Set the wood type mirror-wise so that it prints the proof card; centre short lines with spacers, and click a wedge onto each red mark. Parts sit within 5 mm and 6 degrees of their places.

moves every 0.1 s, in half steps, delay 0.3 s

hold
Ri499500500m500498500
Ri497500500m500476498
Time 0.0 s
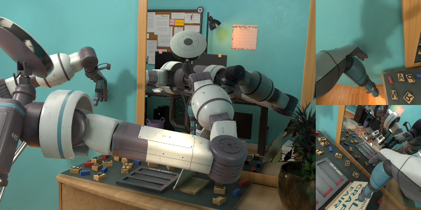C510 R545603671500600500514500599119t521486652i530630654m506630655e558594542 L431586742500600500485500401119t522514652i530370654m506370654e320571689

Ri494500500m501446482
Ri493500499m502434454
Rm502452449
Rm502479463
hold
Rm501498492
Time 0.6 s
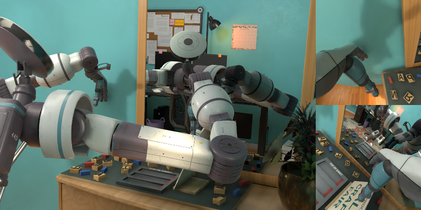C510 R545603671500600500514500599090t521486652i523627654m507565623e558594542 L431586742500600500485500401119t522514652i530370654m506370654e320571689

Rm500500494
R500496500 L500496500e503506500
R500486500e499492501 L500484500e511516500
R500472500e499482501 L499472499e518514498
R501460499e500468500 L499462499e521502495
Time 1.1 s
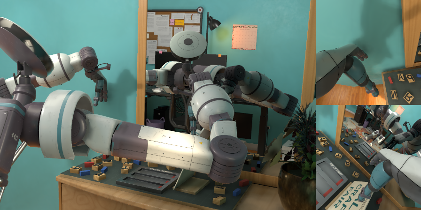C510 R545603671500600500514500599083t521486652i522625654m509554594e558594542 L431586742500600500485500401119t522514652i530370654m506370654e320571689

R500452497e500458500 L500452497e523494494
R499444499e500450500 L501444499e525486494
R500444500e501448499 L500444500501500501500e523480494
R500452500501500499500e501452499 L501454501e517478494
R500464500e500462497 L500466500e511480494
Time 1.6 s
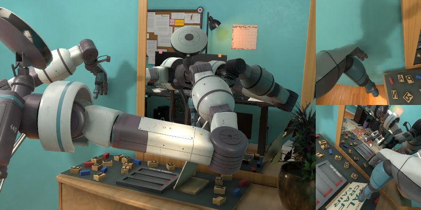C510 R545594671500600500514500599083t521486652i522625654m508555593e558588543 L431577741501600500485500401119t522514652i530370654m506370654e325573689

R499466501e499464499 L500464500e508478494
R500458503e500458500 L500460500e511476494
R500460500e500458497 L500460500e511476494
R501460499e500460497 L500462500e511476494
R500464500e500462497 L500462500e510476493
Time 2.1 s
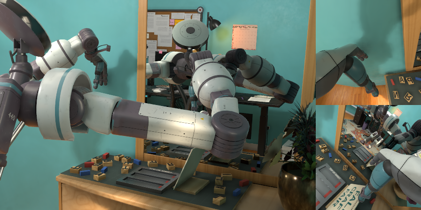C510 R545581671500600500514500599083t521486652i522625654m508555593e558575542 L431563741500600501485501401119t522514652i530370654m506370654e329567687

R500460500e500458497 L500462500e511476491
R500456500e500454497 L500458500e514474491
R500456500e500452497 L500456500e514474491
R500462500e500456497 L500462500e514476491
R500468500e499460496 L501468501e515482490
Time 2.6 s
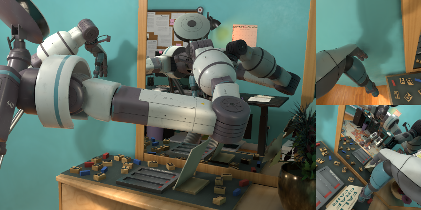C510 R545569671500600500514500599083t521486652i522625654m508555593e558563542 L431552741500600501485501401119t522514652i530370654m506370654e333560685

R501476501e499464496 L501476501e515488487
R501486501499500501500e497476497 L501490501e515502487
R500498500 L500502503e514514491
R500504500
L500500500500500500500
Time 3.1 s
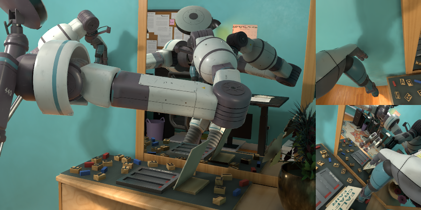C510 R545560671500600500514500599083t521486652i522625654m508555593e558551541 L431543741500600501485501401119t522514652i530370654m506370654e337554682

hold
hold
B499500497
B494500486
B487500472
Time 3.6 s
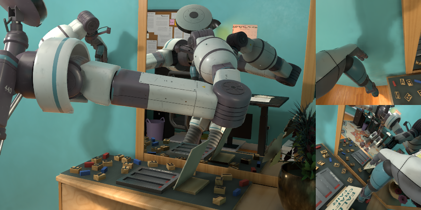C510 R545561671500600500514500599083t521486652i522625654m508555593e558551541 L431544742500600500485500401119t522514652i530370654m506370654e338556681

B484500464
B486499469
L501494496500500500500 B493499484
hold
hold
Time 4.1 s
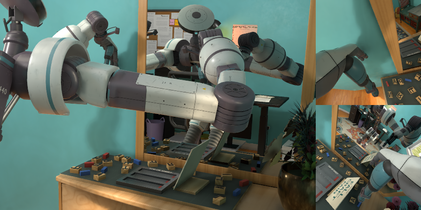C510 R555561652500600500522500598083t521486652i522625654m508555593e557551525 L447544732500600500477500403119t522514652i530370654m506370654e348556680

hold
hold
hold
hold
hold
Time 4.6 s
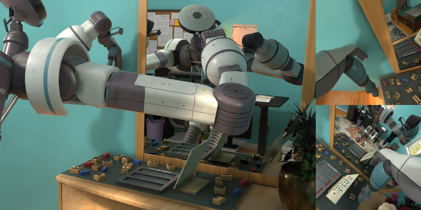C510 R556561650500600499523501597084t521486652i522625654m508555593e557551519 L449545732500600499475499403119t522514652i530370654m506370654e352556679

hold
hold
hold
R500500497
R500502500
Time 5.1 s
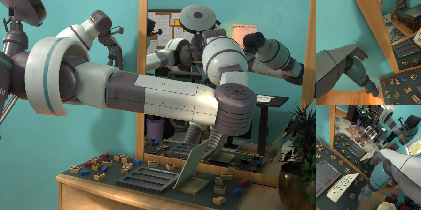C510 R557561648500600500523500597084t521486652i522625654m508555593e557551518 L450544730500600500475500403119t522514652i530370654m506370654e352556679

R498506503
R495508506499502502500e500504503
R494510508e501506506
R493510509e501504506
R490514510500502500500e500506503
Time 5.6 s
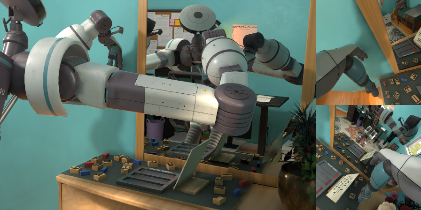C510 R556561648500600500523500597084t521486652i522625654m508555593e557551518 L450544730500600500475500403119t522514652i530370654m506370654e352556679

R487516510500504503500e500506510
R486520512e500508510
R485522516499504502500e501506508
R482524516499504502500e501504511
R481524518500504503500e500508513 L500500500
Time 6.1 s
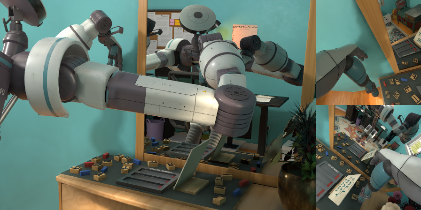C510 R553565651498600499526501597084t521486652i522625654m508555593e557552520 L450544730500600500475500403119t522514652i530370654m506370654e352556679

R478526518500504503500e500510513
R477526520499504502500e502504514
R474528520499504502500e501506518
R471528523500504503500e501506518
R470530522500502503500e501504518
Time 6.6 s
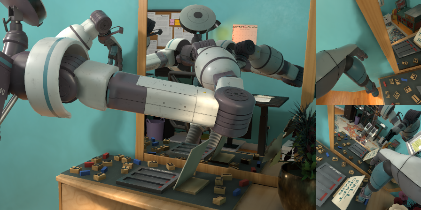C510 R548572656496600498529503596084t521486652i522625654m508555593e557554524 L450544730500600500475500403119t522514652i530370654m506370654e352556679

R468532521500502503500e501502518
R467530522500504503500e501500521
R466530524499504502500e501500524
R464530523500504500500e500502526
R463530521e501498521
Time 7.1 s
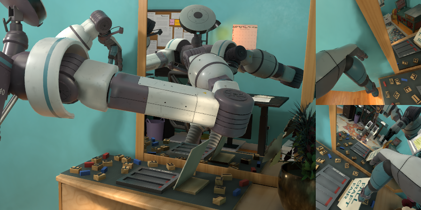C510 R541580661494600498532504595084t521486652i522625654m508555593e557555529 L450544730500600500475500403119t522514652i530370654m506370654e352556679

R461530520502502501500e501494521
R463528521500504503500e501492524
R462528519e500492526
R462528519500502500500e501494524
R461526517501502498500e501492524
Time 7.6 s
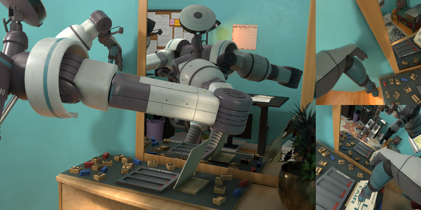C510 R531588668493600497535505594084t521486652i522625654m508555593e558555535 L450544730500600500475500403119t522514652i530370654m506370654e352556679

R462526516501502498500e500490526
R466524514501502498500e500488523
R468524511e500484523
R467524509501502498500e501486521
R470520509e501486518
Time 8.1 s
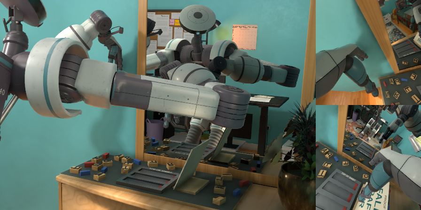C510 R519596673494600498537505593084t521486652i522625654m508555593e558553542 L450544730500600500475500403119t522514652i530370654m506370654e352556679

R473520509501502498500e499486520
R475520506e498484522
R476520504501502498500e499482520
R480516502501502498500e499482517
R482516501501502498500e499484514
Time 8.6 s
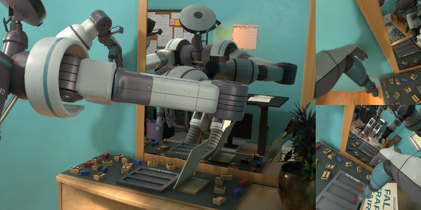C510 R511602676495600499539503592084t521486652i522625654m508555593e558549548 L450544730500600500475500403119t522514652i530370654m506370654e352556679

R484516500500502497500e500486513
R487514500500502497500e500484513
R487514500e500482513
R490512500501502498500e500482510
R491510498e499486507
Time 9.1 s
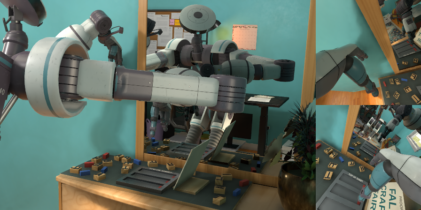C510 R506607676498600499541502591084t521486652i522625654m508555593e558545553 L450544730500600500475500403119t522514652i530370654m506370654e352556679

R494508498501500498500e498484509
R494510498e499488507
R494508498501502498500e498490509
R497506498e499490504
R498506499e499492504
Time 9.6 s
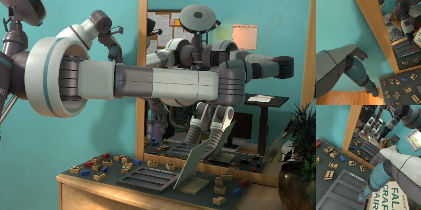C510 R504610676499600500542500591084t521486652i522625654m508555593e558541555 L450544730500600500475500403119t522514652i530370654m506370654e352556679

R500504497e500494500
Re499498502
R500500500
R500502500498500499500
R500500500
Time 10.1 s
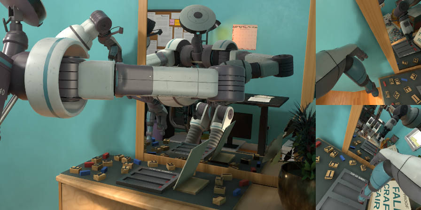C510 R503611675500600500543500590084t521486652i522625654m508555593e558538556 L450544730500600500475500403119t522514652i530370654m506370654e352556679

hold
hold
R479508501500506500500t500502501i499498501 L477500497e468492505
R453518501500512500500t500505501i499494500 L450500496e434484509
R425528502501516498500t500508501i500491500 L421498496e397470510
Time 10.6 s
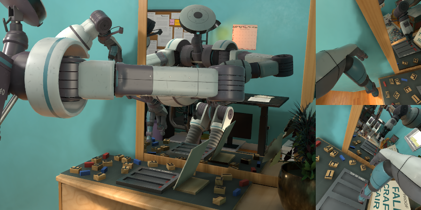C510 R503611675500600500543500590084t521486652i522625654m508555593e558538557 L450544730500600500475500403119t522514652i530370654m506370654e352556679

R408532503501518498500t500511501i500490500 L405498494e377460507
R401536503500522500500t500512501i500490500 L397500492e373460499
R401536503500522500500i500490500 L399500492e382472491
R402540501498522499500t500505499i500490500 L402500491e399490486
R402540501498522499500t500506499i500495500 L403502490e410506482
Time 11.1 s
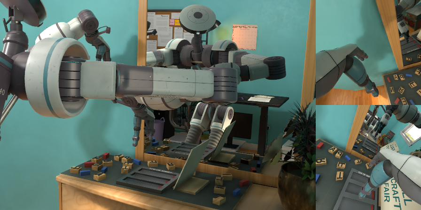C510 R489617676500600501553499585071t521494654i521616654m508555593e554541570 L435544729500600501475501403119t522514652i530370654m506370654e332550681

R401538503498522499500t500508499i500495500 L402500491e415512478
R401536503500522500500t500510500i500495500e431540603 L401498490e416510474
R401538503500522500500t499500500i500498500e423544597 L401500490e416508471
R402538501498522499500t500509500i501489499m500500498e417548592 L402500491
R403538502498522499500t500501500i500499500m500499500e412552586 L402500491
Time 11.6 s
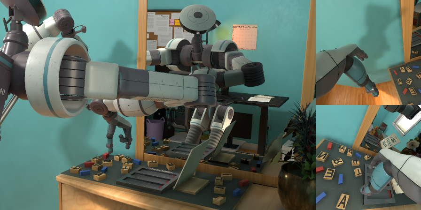C510 R460628676500600500571499570049t522509653i521602655m508555593e541550598 L406544726501600500475501403119t522514652i530370654m506370654e305549677

R403540502500522500500t500504500m500500501e408534583 L402500491
R406544502500520500500t500502500m500500501e403500587 L405498491
R415550501500518500500e406494576 L405500491
R446552500500512500500e435514543 L402502491
R477548500500506500500e468526515 L405500491
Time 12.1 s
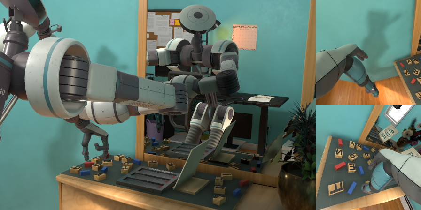C510 R433639677500600500584500554041t521515653i522598655m508554593e518562623 L379544724501600500475500403119t522514652i530370654m506370654e282551667

R496528499 L423498490
R501510498 L445498492
L470498496
hold
hold
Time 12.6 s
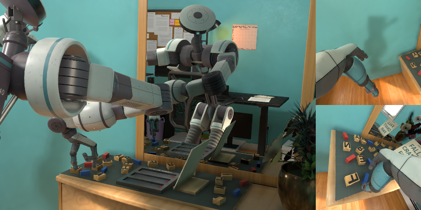C510 R423649677501600501588499547040t521517653i521599655m508554593e504565634 L355544722501600500475500403119t522514652i530370654m506370654e261551654

hold
hold
hold
R500514497497500500500
R499528494
